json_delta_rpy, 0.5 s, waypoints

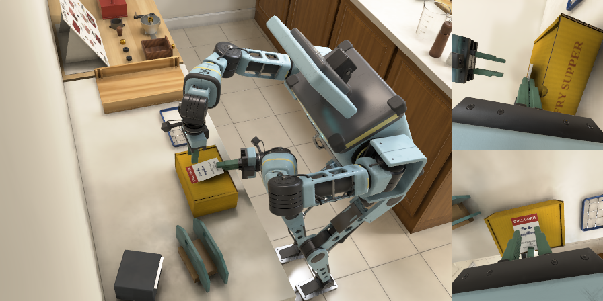R 583 -47 167, 1 0 -100, 1 -100 0, 29. L 489 -37 98, 96 -25 -10, -10 0 -99, 0. Base. Camera 903 945 1283, -28 -63 -72, -94 34 6

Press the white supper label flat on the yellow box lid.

{"right": {"position": {"x": -6.4, "y": 7.4, "z": -53.0}}, "left": {"position": {"x": 0.1, "y": 0.3, "z": -0.1}, "rotation": {"roll": 0.0, "pitch": 0.1, "yaw": 0.0}}, "base": {"forward": -0.1, "left": 0.0, "turn_left": 0.0}}
